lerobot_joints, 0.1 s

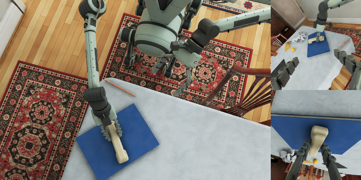R joints 110 6 -126 37 -40 54 -19, 833 -18 52, 43 36 -83, -64 77 1, 35. L joints -33 131 59 115 -90 47 -153, 604 113 217, 75 -33 -57, -57 -77 -30, 116. Torso joints 139. Camera 856 76 1034, -23 -7 -97, -31 95 1
{"right_j1.pos": 110.2, "right_j2.pos": 5.6, "right_j3.pos": -126.0, "right_j4.pos": 37.4, "right_j5.pos": -40.4, "right_j6.pos": 54.5, "right_j7.pos": -18.7, "right_grip.pos": 31, "left_j1.pos": -33.4, "left_j2.pos": 130.8, "left_j3.pos": 59.5, "left_j4.pos": 115.5, "left_j5.pos": -90.2, "left_j6.pos": 46.7, "left_j7.pos": -153.3, "left_grip.pos": 100, "t1.pos": 139.3}

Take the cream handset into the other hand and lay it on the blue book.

{"right_j1.pos": 110.2, "right_j2.pos": 5.6, "right_j3.pos": -126.1, "right_j4.pos": 37.5, "right_j5.pos": -40.5, "right_j6.pos": 54.4, "right_j7.pos": -18.7, "right_grip.pos": 53, "left_j1.pos": -33.4, "left_j2.pos": 130.8, "left_j3.pos": 59.5, "left_j4.pos": 115.5, "left_j5.pos": -90.2, "left_j6.pos": 46.7, "left_j7.pos": -153.3, "left_grip.pos": 100, "t1.pos": 139.3}
